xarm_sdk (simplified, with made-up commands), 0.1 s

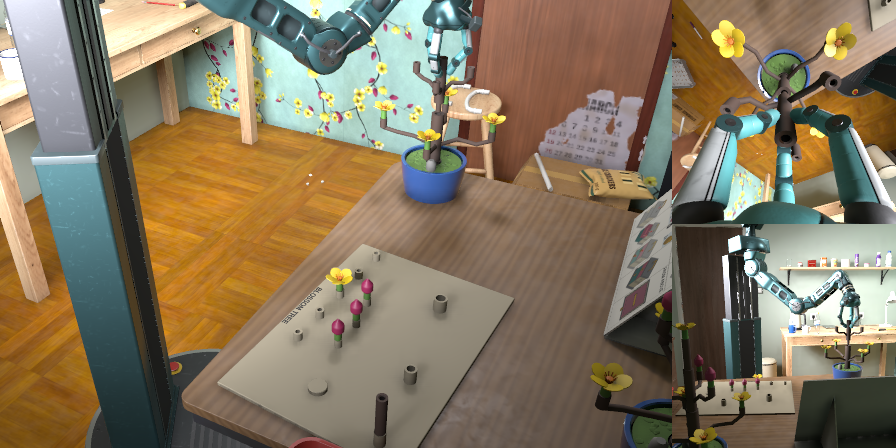R 586 215 300, 0 0 -100, -100 10 0, 15, tips 0 -14 151, 15 8 151, -14 8 151. Base. Camera 248 -1156 824, 7 83 -55, 100 -8 0
arm.set_servo_cartesian([586.3, 215.3, 300.0, 179.8, -0.1, -95.6])
arm.set_gripper_position(85)
arm.move_thumb(0.0, -14.4, 151.3)
arm.move_index(14.6, 8.4, 151.2)
arm.move_middle(-13.7, 7.9, 151.5)
base.move(0.0, 0.0, 0.0)

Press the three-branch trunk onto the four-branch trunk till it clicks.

arm.set_servo_cartesian([586.4, 215.3, 295.1, 179.8, -0.1, -95.6])
arm.set_gripper_position(230)
arm.move_thumb(0.0, 20.7, 125.2)
arm.move_index(-27.1, -15.4, 109.5)
arm.move_middle(27.9, -15.9, 108.0)
